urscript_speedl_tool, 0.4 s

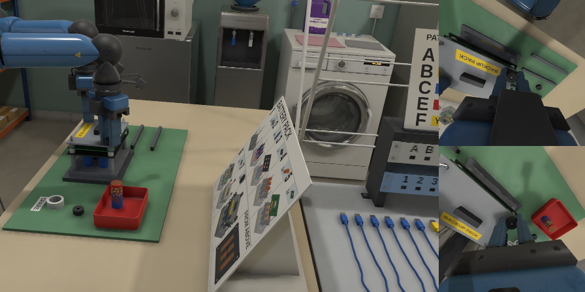R -239 485 1011, 1 100 1, 78 0 -63, 24. L -330 485 1154, 0 100 0, -24 0 97, 24. Base. Camera 1414, 3 43 90, 100 -7 0

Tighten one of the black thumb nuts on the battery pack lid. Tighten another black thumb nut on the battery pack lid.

speedl(in_tool([0.000, 0.000, 0.000, -0.01, 0.00, 0.81]), a=5) # right
rq_move(149) # right
speedl(in_tool([0.000, 0.000, -0.001, 0.00, 0.00, 0.81]), a=5) # left
rq_move(149) # left
set_base([0.000, 0.000, 0.000])
